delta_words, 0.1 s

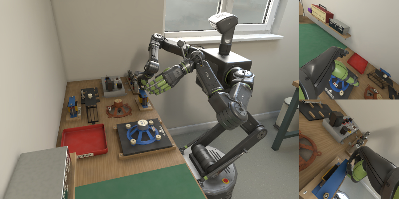R -41 609 1219, 0 100 1, -53 -1 85, 0, tips 16 37 105, 18 57 109, 7 45 63, -10 43 56, -22 42 51. L 22 376 836, -77 56 31, 36 -1 93, 96, tips 15 12 123, 21 -106 124, 4 -106 125, -13 -107 122, -28 -104 102. Base. Camera 698, 1 49 87, 100 -2 0

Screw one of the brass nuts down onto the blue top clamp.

R down 1 near 2 cw 2 open 8t501493502i499506500m500499502r500499502l500499501 L right 0 tipaway 0 B500500500
